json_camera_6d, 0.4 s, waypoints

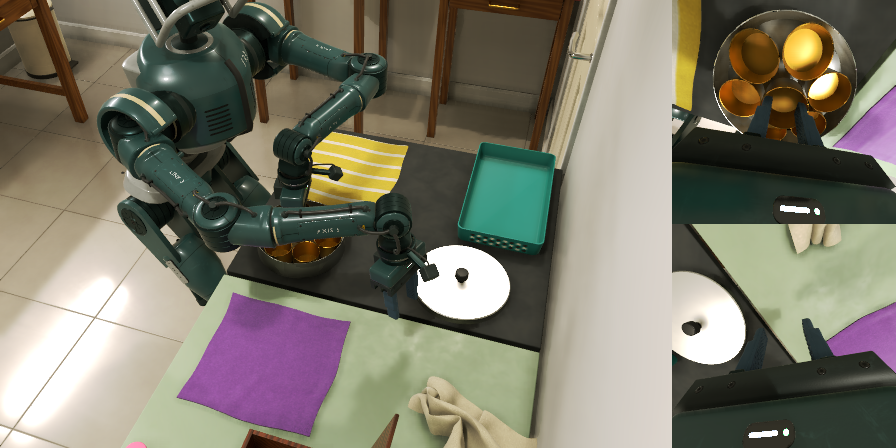R 126 148 1197, 14 77 62, -64 55 -54, 50. L -81 -5 1402, 2 71 71, -13 70 -70, 32. Base. Camera 1057, -2 -71 -70
{"right": {"position": [0.126, 0.148, 1.197], "rotation": [0.753, 0.318, -0.576, -0.642, 0.547, -0.537], "gripper": 0.050}, "left": {"position": [-0.081, -0.005, 1.402], "rotation": [0.991, 0.077, -0.110, -0.132, 0.702, -0.700], "gripper": 0.032}, "base": [0.000, 0.000, 0.000]}

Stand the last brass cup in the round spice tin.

{"right": {"position": [0.126, 0.147, 1.197], "rotation": [0.753, 0.318, -0.576, -0.642, 0.547, -0.537], "gripper": 0.050}, "left": {"position": [-0.080, 0.019, 1.425], "rotation": [0.991, 0.076, -0.110, -0.132, 0.701, -0.701], "gripper": 0.022}, "base": [0.000, 0.000, 0.000]}
